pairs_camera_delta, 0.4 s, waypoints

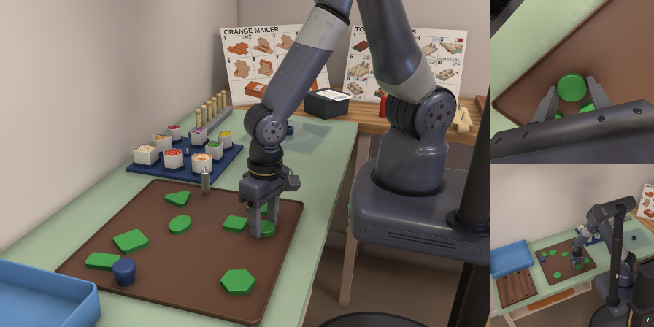R 39 129 925, 0 90 43, -63 33 -70, 48. Base. Camera 537, 0 -90 -44

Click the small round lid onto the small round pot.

position x=+0 y=-7 z=-3 rotation rx=-0.1 ry=+0.0 rz=+0.1 grip=-16 | base forward=+0 left=+0 turn_left=+0.0
